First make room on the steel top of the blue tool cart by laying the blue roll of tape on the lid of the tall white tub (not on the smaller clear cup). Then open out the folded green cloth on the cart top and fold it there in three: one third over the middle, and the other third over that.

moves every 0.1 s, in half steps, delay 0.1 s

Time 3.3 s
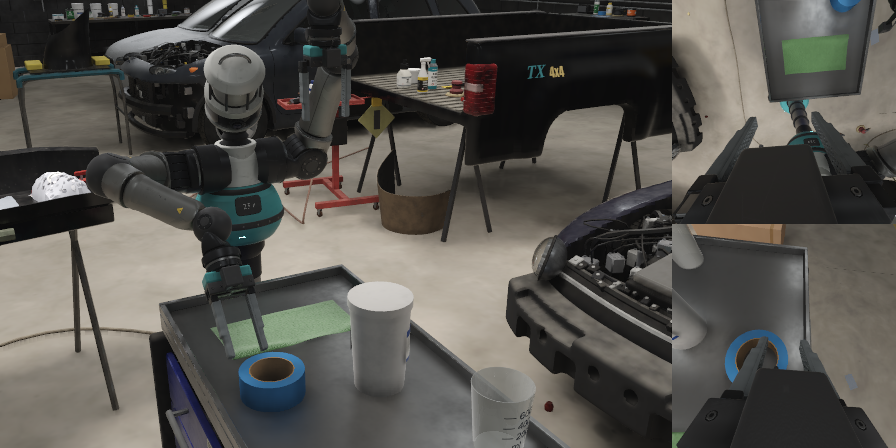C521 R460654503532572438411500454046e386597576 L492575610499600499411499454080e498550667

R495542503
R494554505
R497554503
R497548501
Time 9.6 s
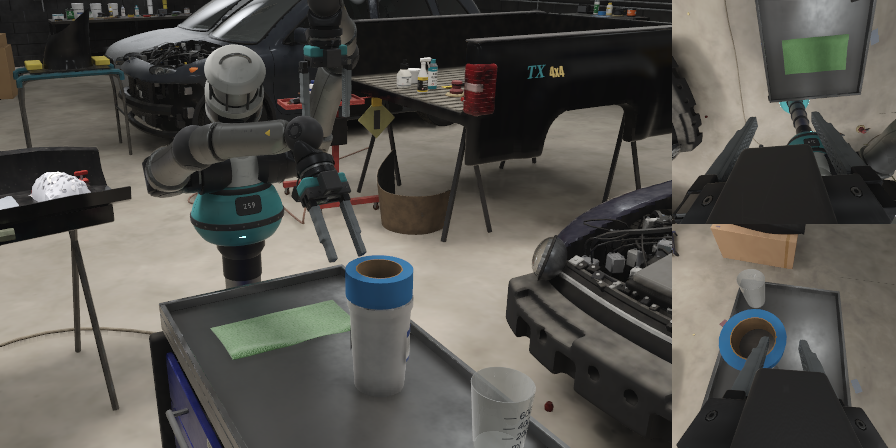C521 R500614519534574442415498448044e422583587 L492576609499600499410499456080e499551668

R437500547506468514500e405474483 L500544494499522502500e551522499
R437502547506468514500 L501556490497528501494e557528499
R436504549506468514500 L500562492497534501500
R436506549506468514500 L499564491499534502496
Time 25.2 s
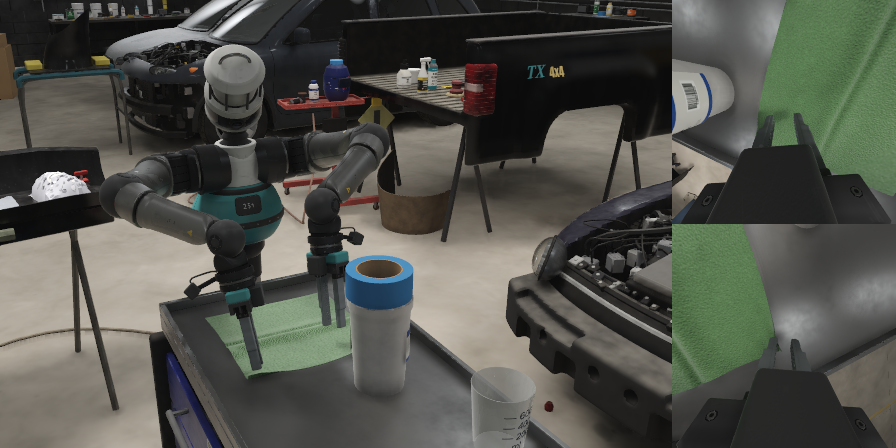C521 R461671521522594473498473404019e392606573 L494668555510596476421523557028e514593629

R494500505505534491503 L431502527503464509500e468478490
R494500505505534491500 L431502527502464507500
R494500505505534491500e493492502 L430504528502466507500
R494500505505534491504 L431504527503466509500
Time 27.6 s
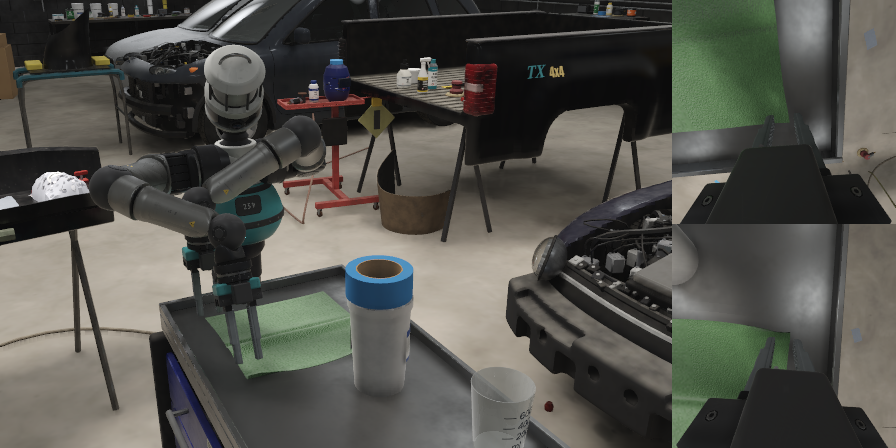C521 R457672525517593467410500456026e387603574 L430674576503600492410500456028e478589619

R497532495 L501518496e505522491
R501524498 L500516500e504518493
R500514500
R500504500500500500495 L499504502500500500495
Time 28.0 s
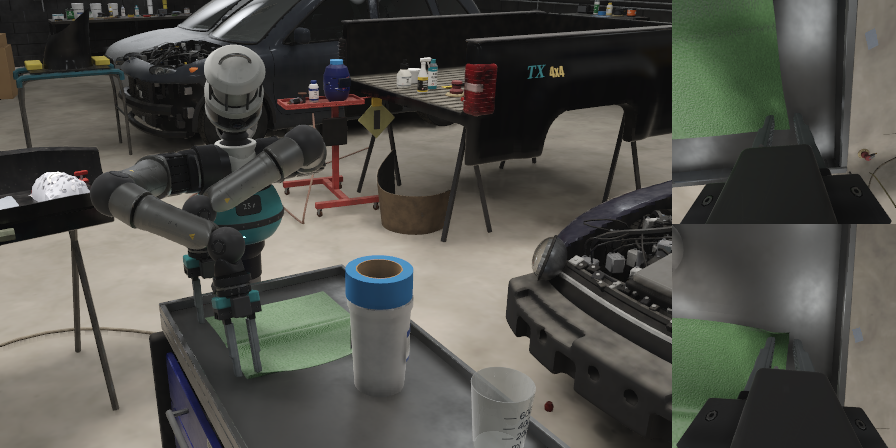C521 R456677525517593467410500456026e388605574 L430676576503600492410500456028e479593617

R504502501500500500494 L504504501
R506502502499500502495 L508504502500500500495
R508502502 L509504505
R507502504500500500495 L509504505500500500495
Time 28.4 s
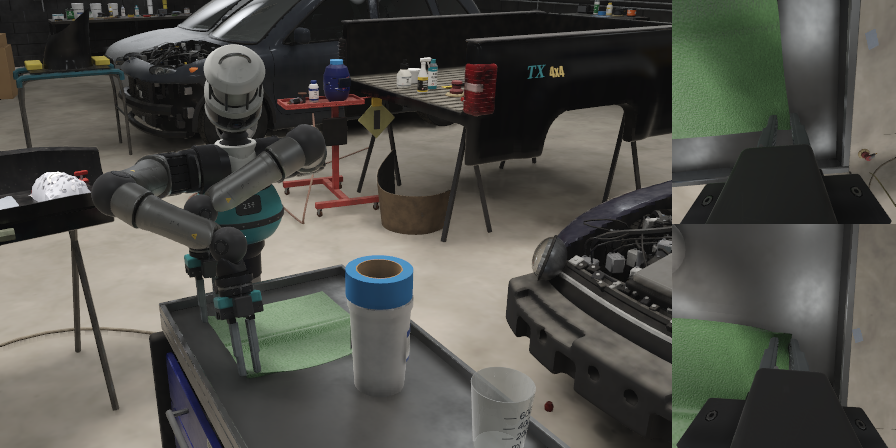C521 R458677525516593466410500456017e389605574 L431676576504600492410500455019e480592618

R509502505 L510504503
R508502502500500500497 L508504502500500500496
R506502502 L506504502
R502502501500500500497 L504504501500500500497
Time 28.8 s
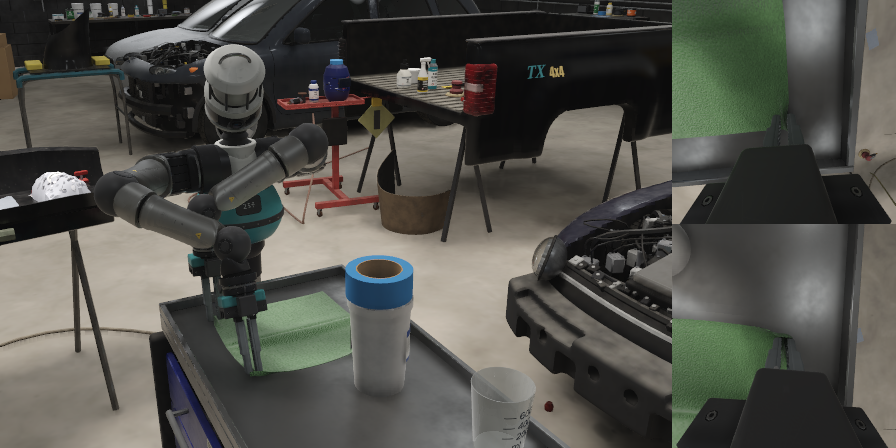C521 R459677526517593466410500456007e390605574 L433676577503600492410499456009e481592618

hold
L500504500502500501497
hold
R500502500502500501497
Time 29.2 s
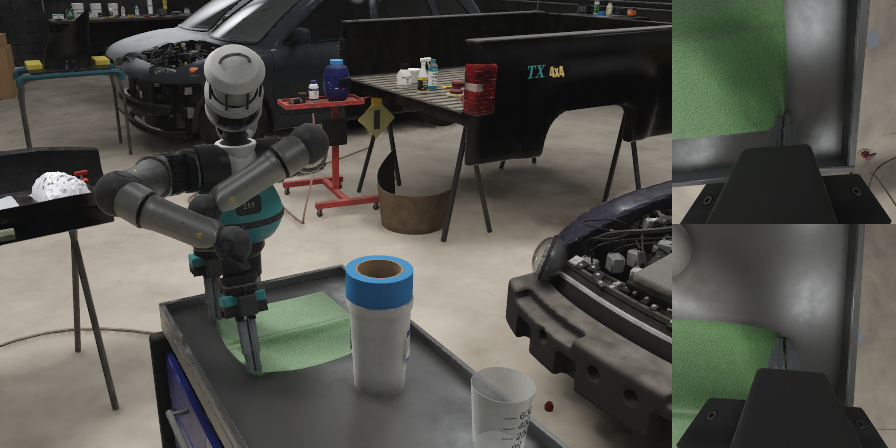C521 R459677526517593466410500456002e390605574 L433676577503600492410500455002e482592618

hold
hold
R502488501498500499504 L504488501498500499504
R506472502497500501500 L509472505497500501500
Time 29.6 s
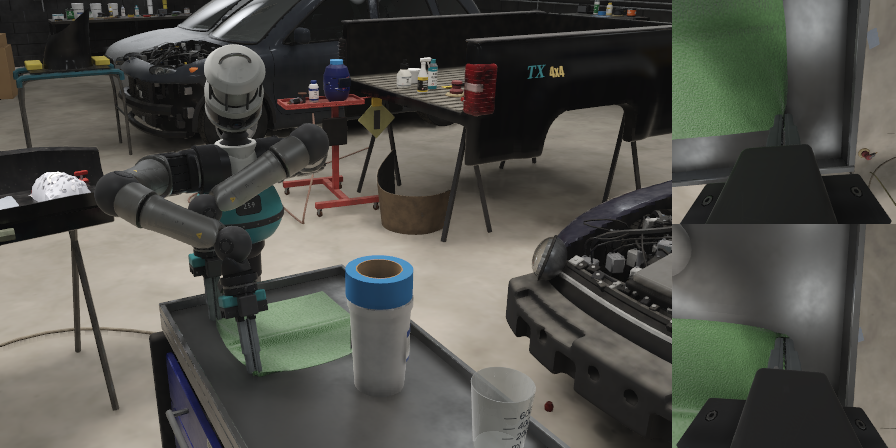C521 R459677526517593466410500456002e390605574 L433676577503600492410500456003e482591618

R515452505495500503500 L517454507495500503500
R526442512 L524442512495500503500
R534442517495500503500e525464508 L534442517497500503500
R541452521495500503500 L541450521497500503500
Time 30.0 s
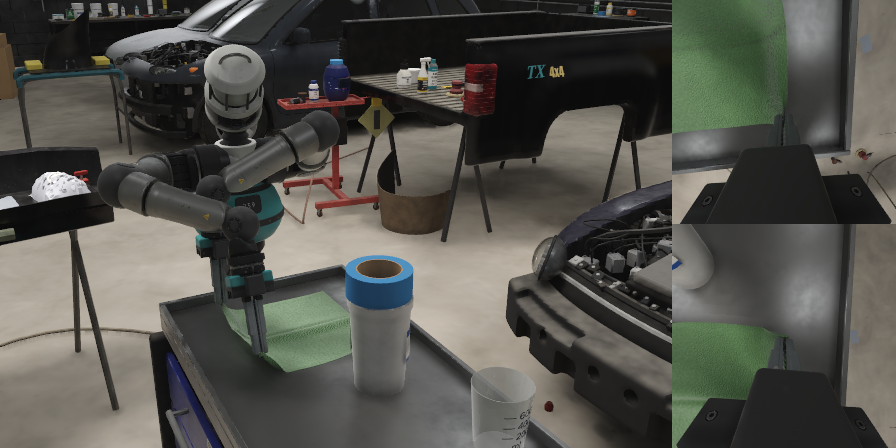C521 R464665528515592463410497456002e393599575 L438664580501599488410496456003e490584623

R550468526495500503500 L553468525495500503500e558466537
R556484528495500503500 L558484529494500505500e561474540
R559504527495500503500 L560504529494500505500
R557522526494498500500 L558522529495500503500
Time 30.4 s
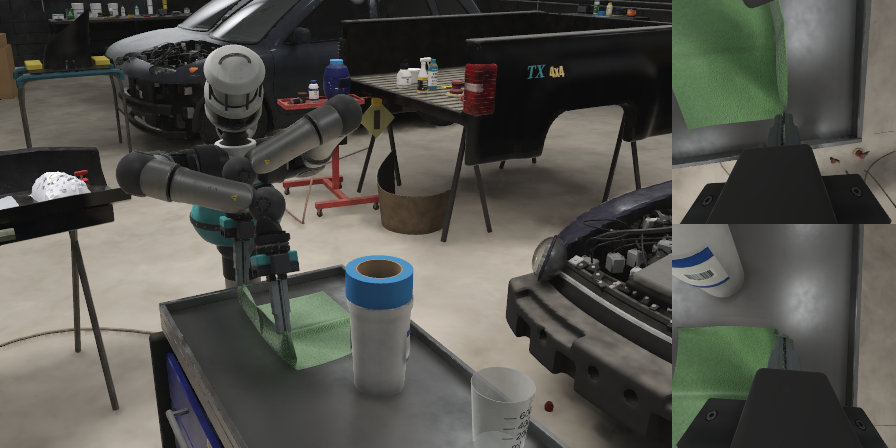C521 R476661534513591460410493456002e404596576 L450660586498599484411491456003e504578631

R551536524494498500500 L550536526497500503500
R541544521496500501500 L543546522497498503500
R533544516496500501500e541516504 L534546517495498503500
R526540512496500501500e534510506 L525540514497500503500
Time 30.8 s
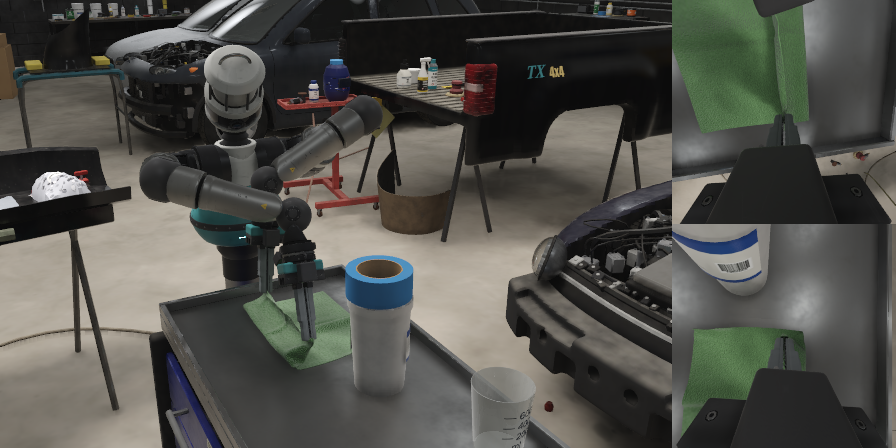C521 R486670539513589456411491456002e414600577 L460669590496598480411488456003e513581636

R517532507497500501500e524514503 L516532509497500501500
R509524505 L511522505497500501500
R504510501 L504512501
hold
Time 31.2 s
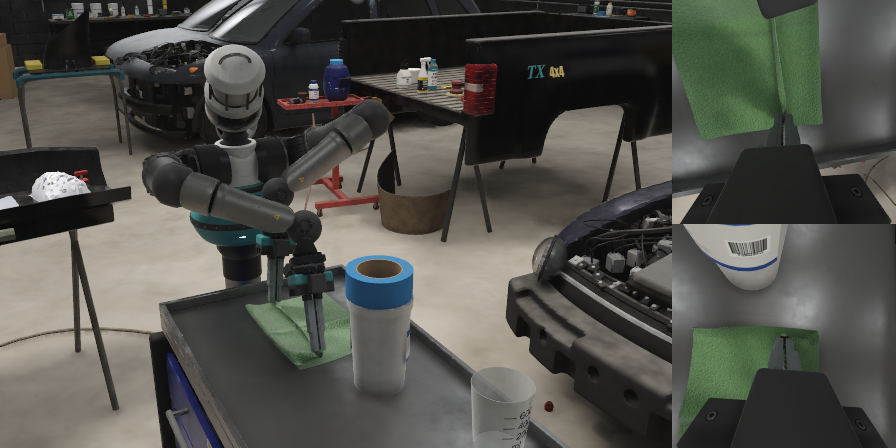C521 R488675540512589456411490456002e417602578 L463675592495598478411486456003e516583636

R500500500
hold
R500500500499500502514 L500500500500500500514
hold
R500500500500500500500
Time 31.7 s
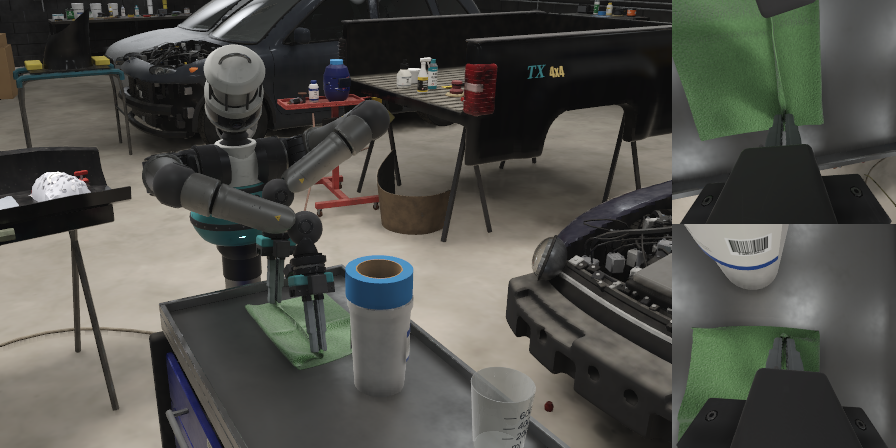C521 R488675540512589455411489456015e418602578 L463675592495598479411486456013e515583636

hold
hold
hold
R502500501 L504500501
R515500507 L517500507
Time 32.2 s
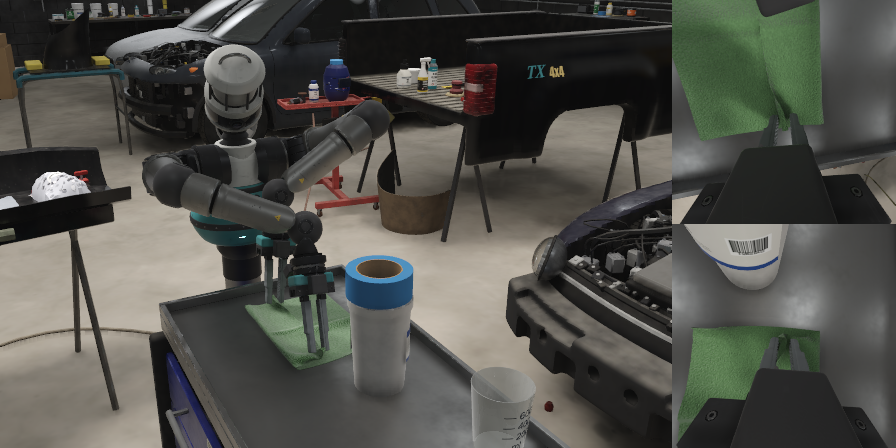C521 R488675540512589455411490456016e418602578 L463675592495598479411486456017e516583636

R531500516 L531500514
R538496520 L538496518
R538488520500500500512 L538488518500500500512e525490533
R540472521503500499500 L536470518503500497500
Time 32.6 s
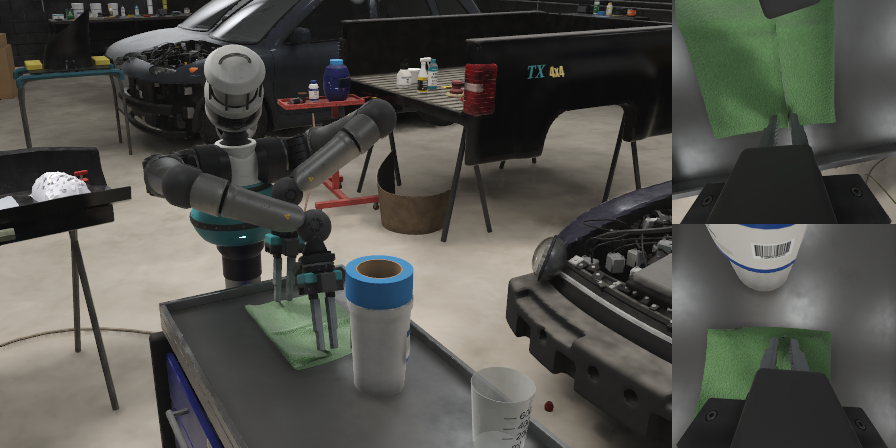C521 R495675544512589455411490456017e424603580 L470674595495598479411486456017e522582642

R543460522505500497500 L541460523508500496500
R563476532512500495500 L563478532513500492500
R580502540515500492500 L579502542516502488500
R571514535514500494500e556522534 L568512536516502490500
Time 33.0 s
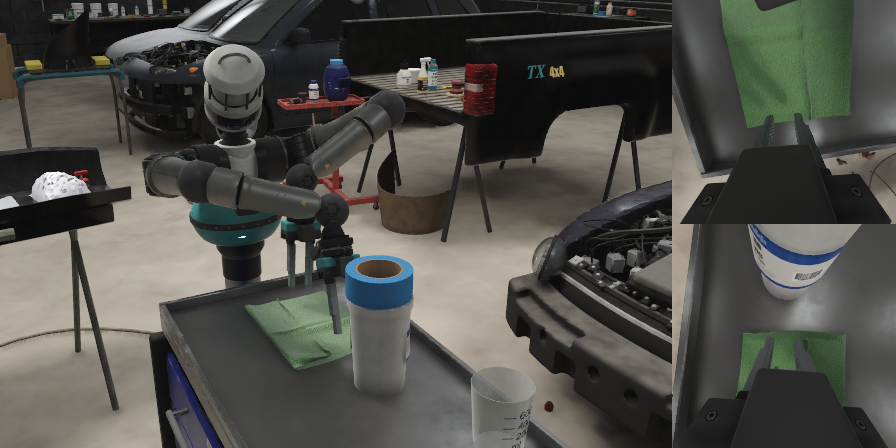C521 R507669550514591461411495455028e435605585 L481669602500599485411493455029e528581652

R549510526509500497500 L547510525511500493500
R523504514503500497500 L521504513506500495500
L507500504
L501500498
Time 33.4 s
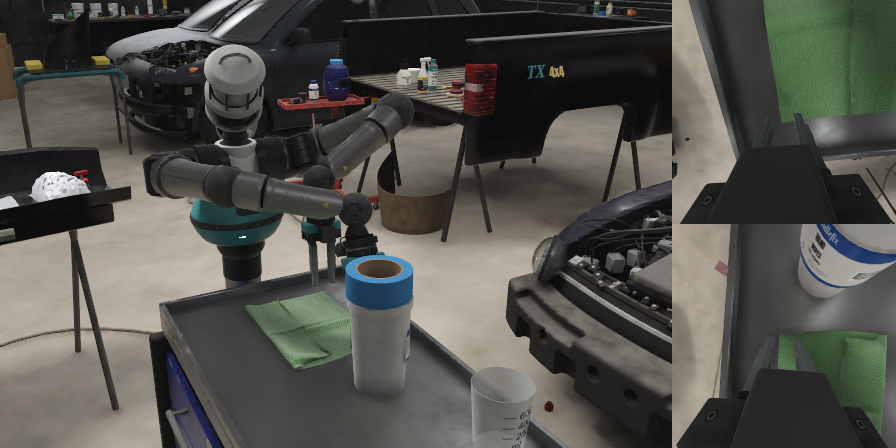C521 R516671555517593466410500455028e441607589 L490670607503600492410500456029e531582655

hold
hold
hold
R499498497 L500500500
hold
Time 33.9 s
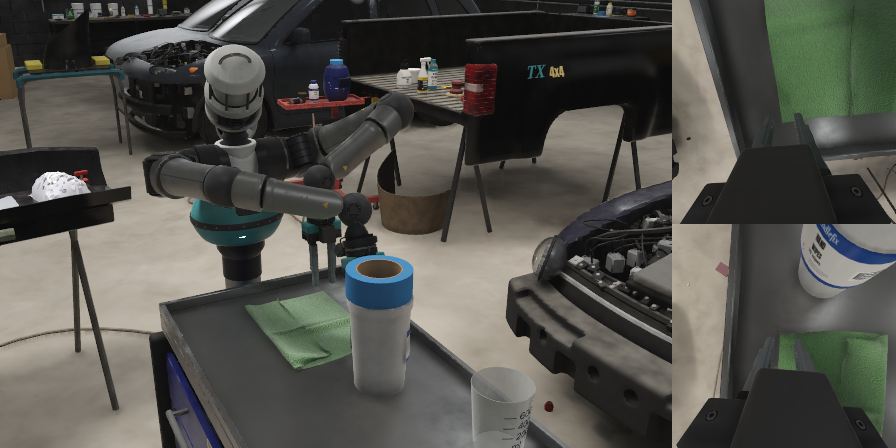C521 R516671554517593466411500455028e440607589 L490670606504600492410500456029e531582654

hold
hold
R499508504500494500500
R500516508500488500500 L500502500e496494499
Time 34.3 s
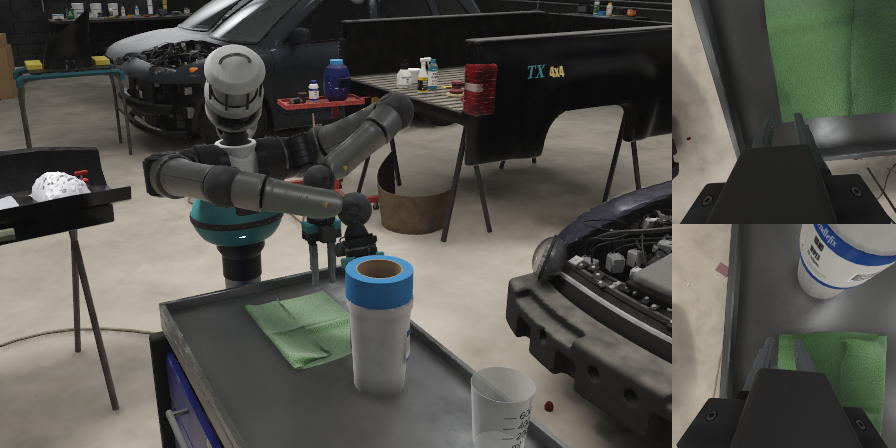C521 R516671554517593466411500454028e440607589 L490670606504600492410500456029e531582655

R499522510500488500500 L498516499500498500500e496502492
R500522508500490500500 L496528499e502520486
R499522504502494501500 L496530499e507528485
R499520502 L499524497e506524487
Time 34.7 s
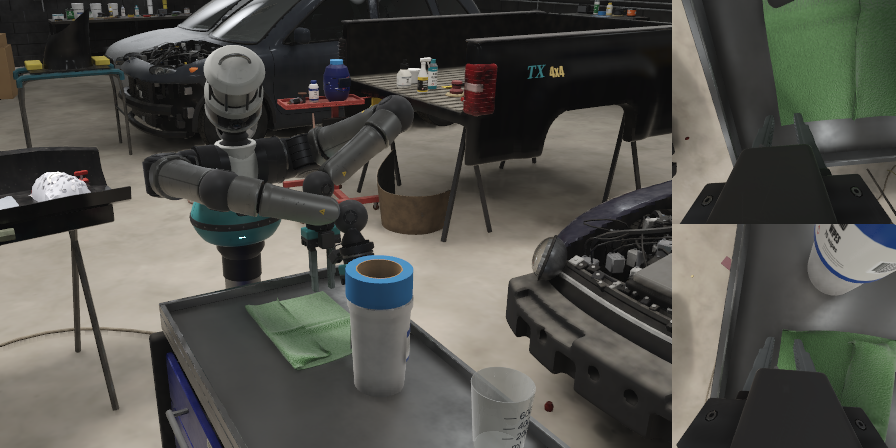C521 R515676556520593468415500447028e438609587 L490675606504600493411500455029e531585652

L500514500e506514495
R500502500500500500495 L500504500500500500495
R496502499 L496502499
R495502496500500500495 L493502496
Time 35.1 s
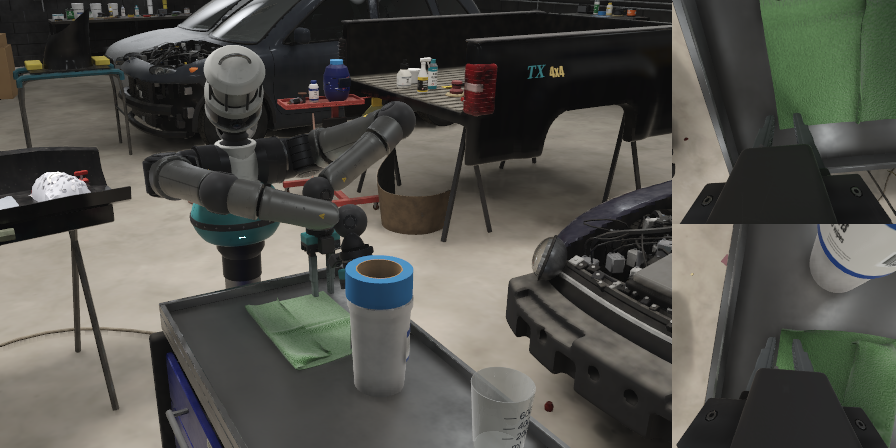C521 R515677556520593468415500447023e438609587 L489677606504600492411500455023e531587651

R491502495 L493502496500500500495
R491502495500500500495 L493502496
R492502493 L493502496500500500495
R494502494500500500495 L491502495
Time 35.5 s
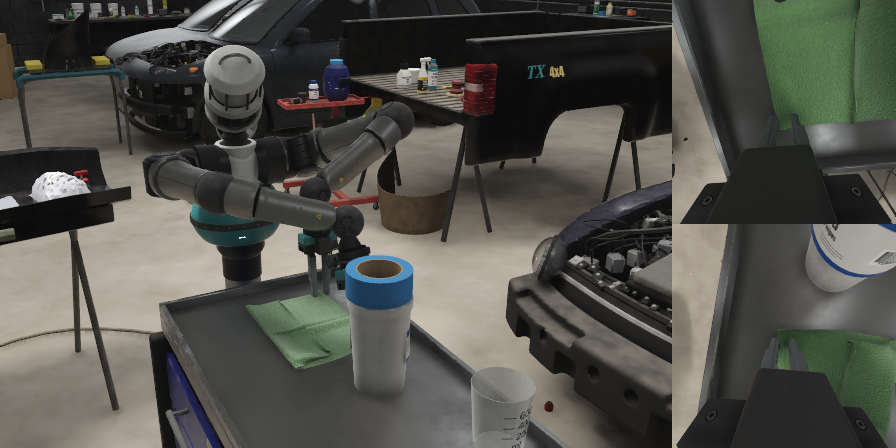C521 R513677555520593468415500447014e436609586 L488677605504600492411500455013e530587650

L495502496500500500496
R498502499500500500497
L502502501500500500497
R501502498500500500497
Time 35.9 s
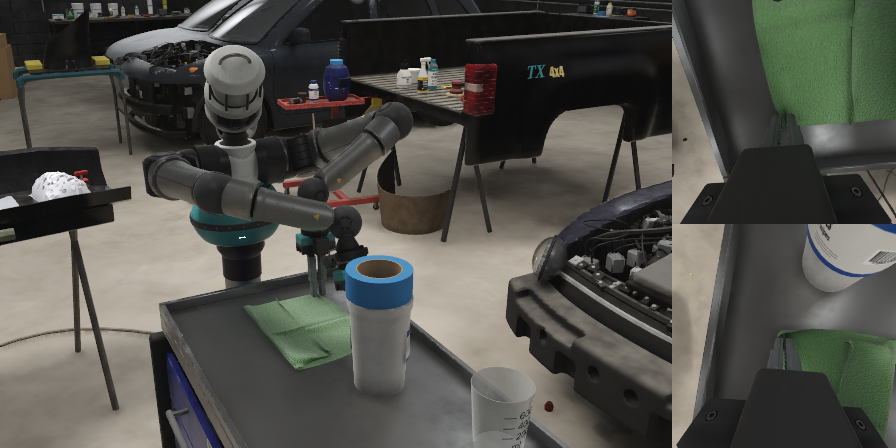C521 R513677555520593468415500447002e436609585 L487677605504600492411500455003e530587649

L500502500500500500497
hold
R500502500500500500504
L500502500500500500504
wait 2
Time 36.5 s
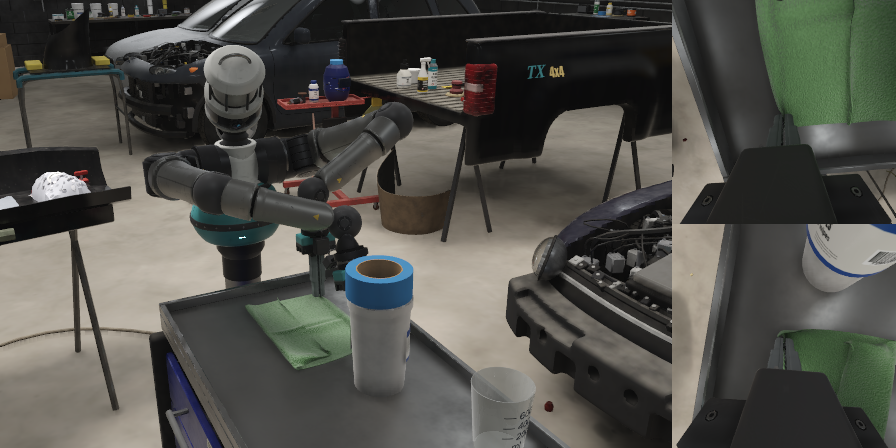C521 R513677555520593468415500447002e436609585 L487677605504600492411500455003e530587649

R497486497 L499488497
R491468495497500501500 L493470496497498501500
R482450490495502503500 L484450491495498503500
R473442485495502503500 L473440485495498503500
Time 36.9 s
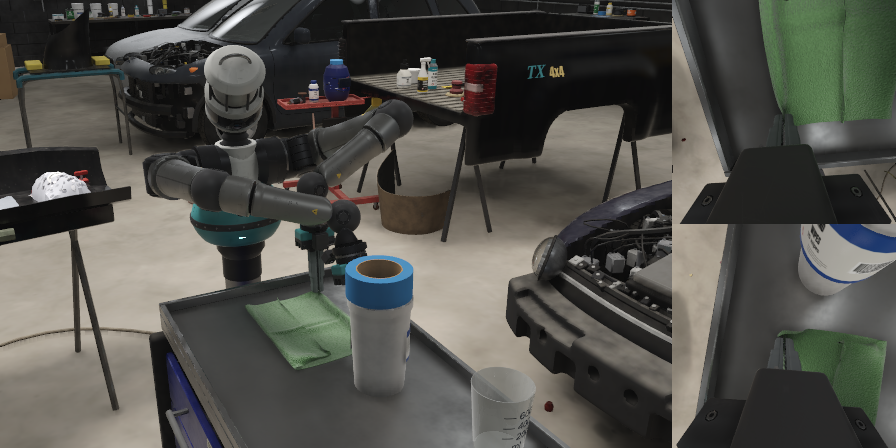C521 R511671554519592466415498448002e434605585 L485670604503599490411498454003e530584651

R463444478496502501500e466458489 L464444480495498503500
R452454472496502501500 L454454473495498503500
R445468468495502503500 L447468469495498503500e463478472
R439486466495502503500 L441484467494498505500e459486464
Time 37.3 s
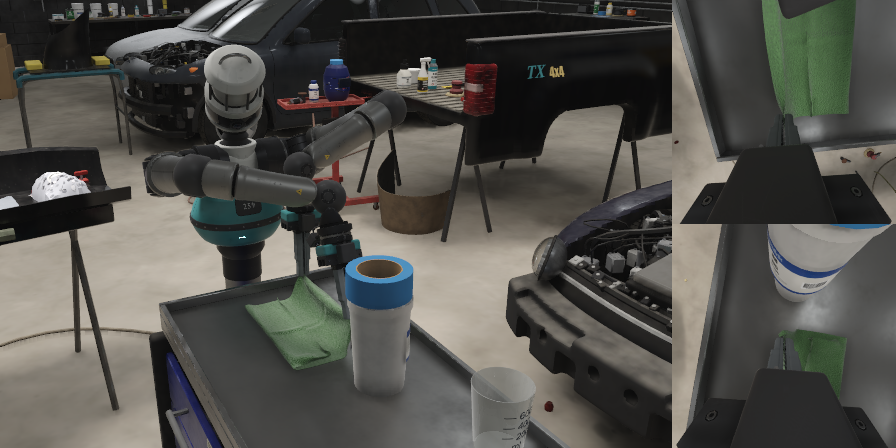C521 R501661548518591463414496449002e424597582 L476660598501599486412494453003e523579647

R440506464495502503500 L439504466494498505500e458496460
R442520465495500503500 L439522466494498505500e457504455
R445534468495500503500 L444536470494498505500
R452544472495502503500 L451544474494498505500
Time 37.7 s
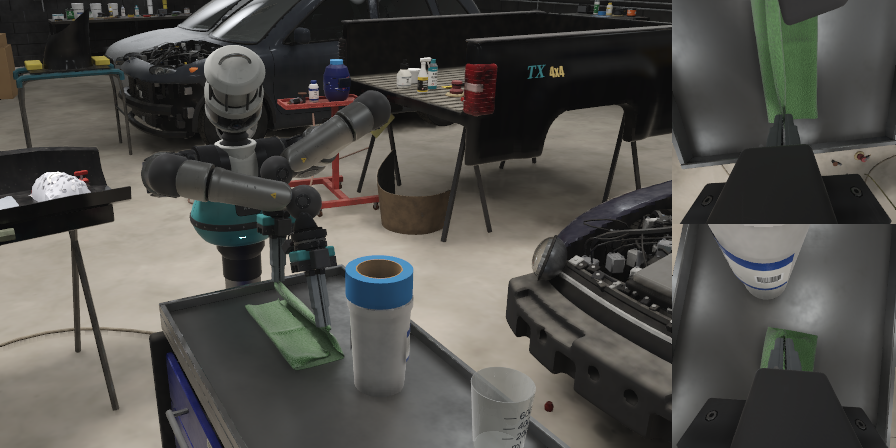C521 R488665540516590459414492450002e413598577 L462664591498598482413490452003e514579638

R462544480495502503500 L464546480494498505500
R473540485 L474540488495498503500
R482532490497502501500 L482532492
R488522492 L487524494497500501500
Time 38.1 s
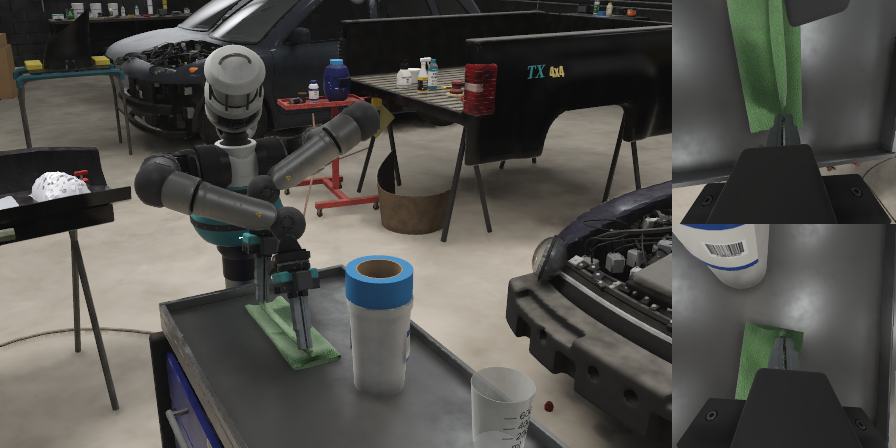C521 R481673537514589457413490451002e409602576 L456673587497598479414487451003e509583631

R495512496 L495512496
hold
R500500500
hold
R501500498498500499514 L500500500500500500514
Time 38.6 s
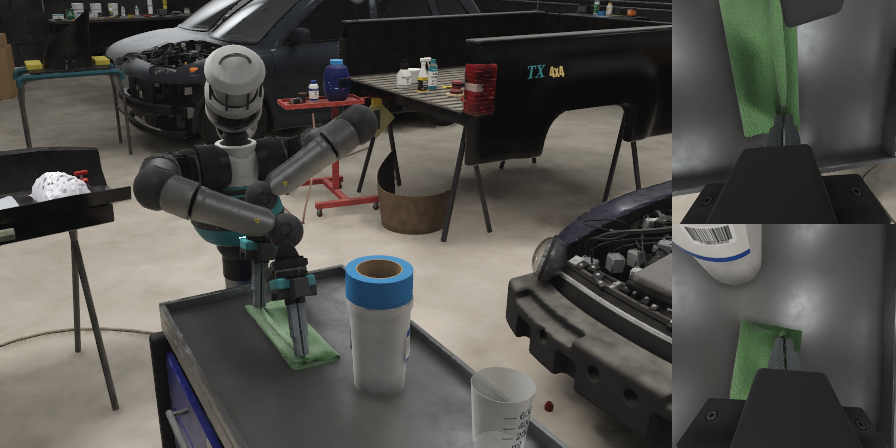C521 R480675537514589456413490451002e409603575 L455674587496598478414486452003e508584630

hold
R500500500500500500500
hold
hold
